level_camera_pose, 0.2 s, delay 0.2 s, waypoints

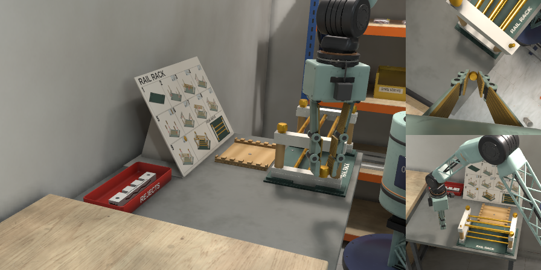R 294 401 981, -1 100 -1, 100 1 10, 26. Base. Camera 1316, 1 32 95, 100 -3 0
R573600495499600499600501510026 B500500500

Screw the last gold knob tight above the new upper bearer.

R578592502500600500578500563015
